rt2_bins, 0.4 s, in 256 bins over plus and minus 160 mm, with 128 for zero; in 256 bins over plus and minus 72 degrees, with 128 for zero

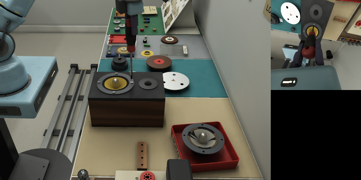R 537 -90 322, 4 1 -100, 43 -90 0, 31. Base. Camera 570 -805 641, -3 80 -60, 100 4 -1

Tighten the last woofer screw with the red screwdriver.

0 118 138 136 125 129 202 255 128 128 128
